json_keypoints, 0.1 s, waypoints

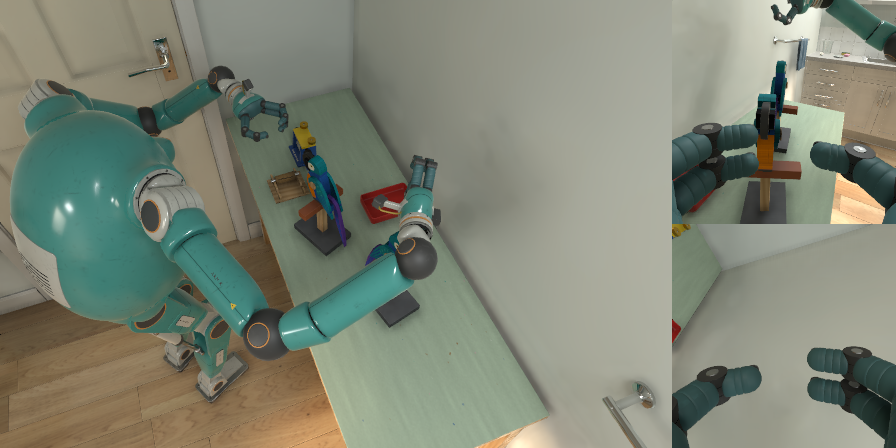R 377 -583 466, 83 54 -17, 25 -7 97, 31, tips 0 -24 129, 12 24 131, -12 24 130. L 390 -163 317, -15 -98 -14, -99 15 2, 35, tips 0 27 129, 12 -25 130, -12 -25 131. Base. Camera -268 -913 1249, 46 38 -80, 63 -77 -1
{"right": {"points": [278.0, -647.8, 486.7, 370.8, -581.7, 441.2, 383.4, -585.1, 490.2], "thumb": [0.0, -24.2, 129.4], "index": [11.5, 23.7, 131.1], "middle": [-11.5, 23.6, 130.3]}, "left": {"points": [408.5, -45.3, 333.7, 363.2, -158.7, 318.0, 417.3, -166.9, 316.9], "thumb": [0.0, 26.6, 129.4], "index": [11.5, -25.4, 130.5], "middle": [-11.5, -25.1, 130.9]}, "base": [0.0, 0.0, 0.000]}

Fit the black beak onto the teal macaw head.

{"done": true}
